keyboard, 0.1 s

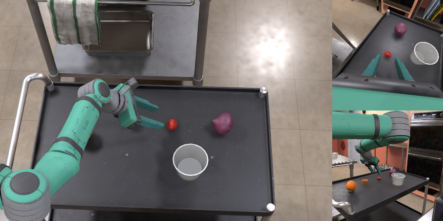R -32 1514 882, 62 76 18, 27 0 -96, 55. Camera 2449, 0 86 51, 100 0 0

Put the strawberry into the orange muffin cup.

> d8 f4 w1
